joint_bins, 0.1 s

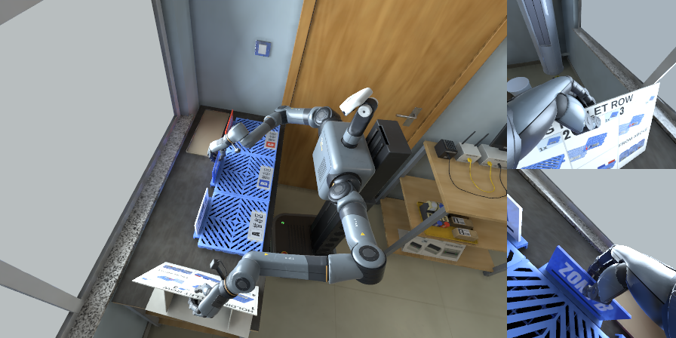R joints 39 47 -44 112 30 -78 55, 613 -133 917, 3 0 -100, 100 6 3, 14, tips 17 31 124, 25 62 125, 6 61 125, -14 57 121. L joints 48 110 -61 104 72 -40 115, 606 560 1052, 55 -35 -76, -32 -93 19, 12, tips 17 -31 124, 25 -60 125, 6 -59 125, -14 -62 121. Torso joints 625. Base. Camera 493 752 1996, -5 -61 -79, -100 -2 8

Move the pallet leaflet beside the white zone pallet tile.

131 129 132 131 132 123 127 114 128 124 128 129 132 128 128 132 128 127 132 128 128 128 128 128 127 128 129 7 128 127 128 128 128 128 128 129 128 128 130 128 128 128 128 128
